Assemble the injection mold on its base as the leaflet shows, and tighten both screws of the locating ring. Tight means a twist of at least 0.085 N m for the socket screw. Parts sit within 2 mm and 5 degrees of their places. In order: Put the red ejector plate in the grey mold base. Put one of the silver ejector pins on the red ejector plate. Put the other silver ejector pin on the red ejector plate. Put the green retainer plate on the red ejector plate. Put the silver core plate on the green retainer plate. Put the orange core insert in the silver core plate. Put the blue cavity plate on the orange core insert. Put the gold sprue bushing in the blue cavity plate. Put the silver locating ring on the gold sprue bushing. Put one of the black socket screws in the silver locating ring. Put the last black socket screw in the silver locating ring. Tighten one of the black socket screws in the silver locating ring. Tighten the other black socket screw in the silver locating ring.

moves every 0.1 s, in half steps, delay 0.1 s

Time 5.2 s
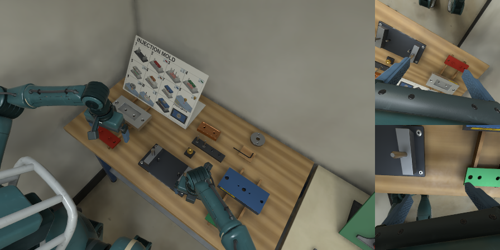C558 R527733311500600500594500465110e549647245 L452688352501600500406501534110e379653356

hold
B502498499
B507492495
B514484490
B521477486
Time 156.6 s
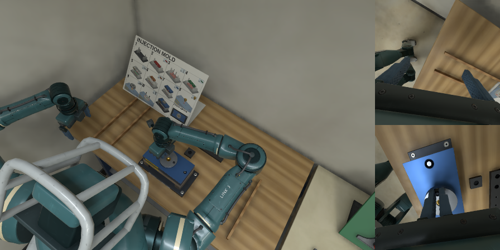C558 R497730353500600499570501572008e565664321 L409721378500600501536499593110e345677340

R503498501499612498500
R504498501500610500500
R502498499500610500500e497484497
R502498499499610498500
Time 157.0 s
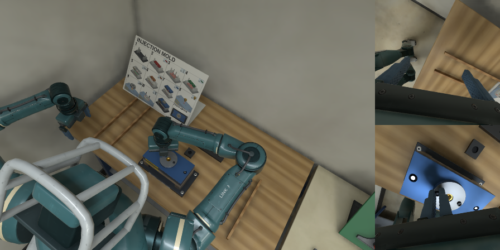C558 R497730353499600499600501499008e564661320 L409721378500600501536499593110e345677340

R502498499499610498500
R502498499499608498500e495482497
R502498499499608498500
R502498499499608498500
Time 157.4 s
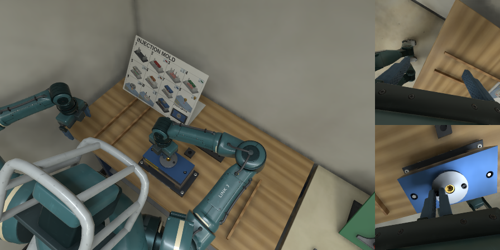C558 R497730353500600499569500427008e563658320 L409722378500600501536499593110e345677340

R502498499500608500500e494478495
R502498499500602500500
R502498499499566498500
R502498499499516498510
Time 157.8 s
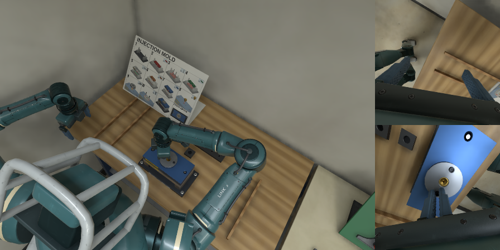C558 R497730353500600500501500400008e562654319 L409721378500600501536499593110e345677340

R502498499500460500506
R502500499500416500500
R500500500500396500500
R498500501500392500500e503512503
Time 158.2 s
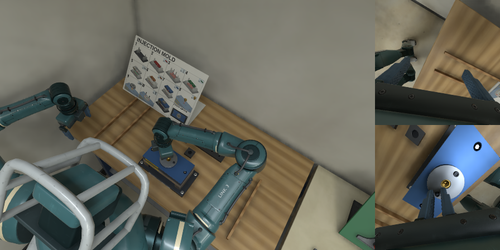C558 R498730353500600500537500407014e563656320 L409721378500600501536499593110e345677340

R500500500500392500500
R500500500500394500500
R500500500498394501500e503512501
R501500502500392500500
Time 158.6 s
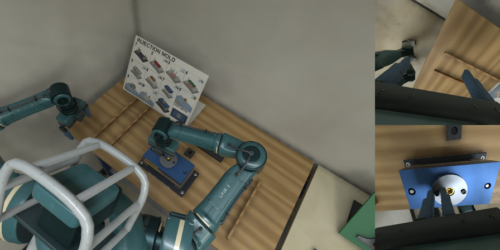C558 R498730353500600500593500462014e564659320 L409722378500600501536499593110e345677340

R500500500500392500500
R500500500500394500500e503510501
R500500500500394500500
R500498500500392500500
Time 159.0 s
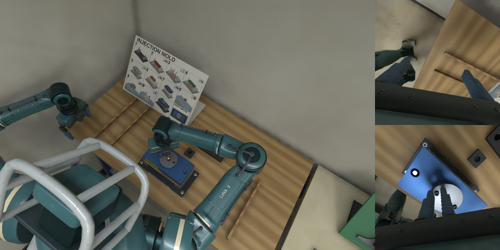C558 R498730353500600499592500540014e564662320 L409721378500600501536499593110e345677340

R500500500500392500500e503510501
R500500500500392500500
R500500500500394500500
R500500500500394500500e501510502
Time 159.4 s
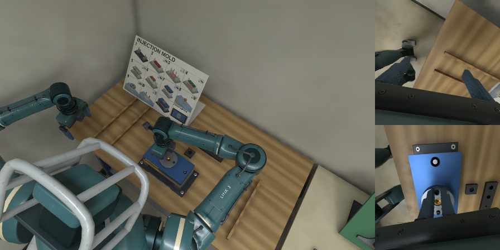C558 R498730353500600499535501594014e565664321 L409721378500600501536499593110e345677340

R500500500500392500500
R500500500500392500500
R500500500500394500500e504504499
R500500500500392500500
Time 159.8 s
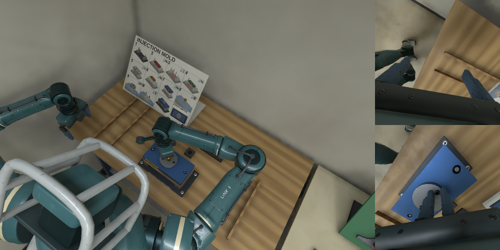C558 R498730353500600499457501591014e565667321 L409721378500600501536499593110e345677340

R500498500500392500500
R500500500500392500500
R501500502501394502500e502506499
R500500500500394500500
